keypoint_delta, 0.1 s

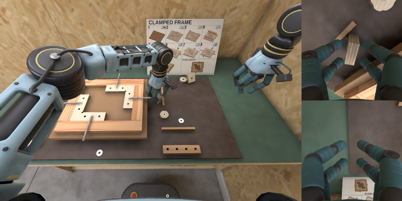R 342 330 320, -1 100 0, -100 -1 -1, 17, tips 19 -17 131, 19 17 132, -19 16 131, -19 -16 131. L 34 468 400, 0 100 0, -70 -1 -72, 31, tips 19 24 131, 19 -24 131, -19 -24 131, -19 23 131. Base. Head 0 52. Camera 527, 0 79 61, 100 0 0

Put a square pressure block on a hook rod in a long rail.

R500500500505500500496500500i500500500m500500500r500499500 L499503499505501504498500498t500500500i500500500m500500500r500500500 B500500500 E500500
